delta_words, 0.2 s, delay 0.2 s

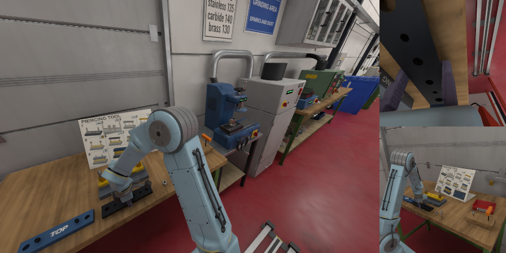R -266 565 331, 0 100 0, 55 0 -83, 54. Base. Camera 585, 0 48 88, 100 0 0

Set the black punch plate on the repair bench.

R down 8 away 1 tipaway 0 close 10
